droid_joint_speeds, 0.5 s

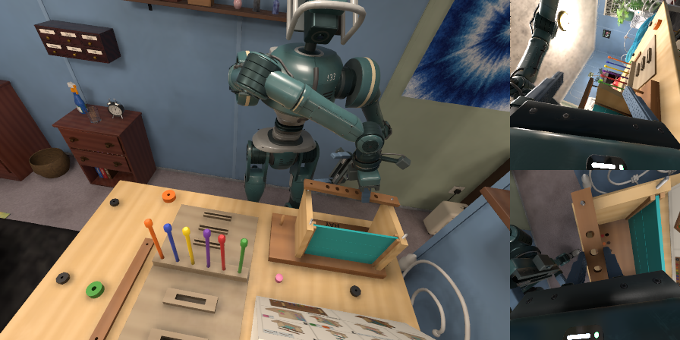R joints 116 2 -116 86 -58 50 -5, 452 112 215, 7 33 -94, 97 -25 -1, 31. L joints -10 43 -28 123 148 -36 -22, 314 51 185, 27 -93 26, 7 -25 -96, 110. Torso joints 506. Base. Camera 858 -318 719, -71 15 -69, 13 99 9

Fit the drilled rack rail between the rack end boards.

[-0.01, -0.01, -0.01, 0.00, -0.01, -0.01, 0.00, 1.00, 0.00, 0.00, 0.00, 0.00, 0.00, 0.00, 0.00, 0.00, 0.000, 0.000, 0.000, 0.000]
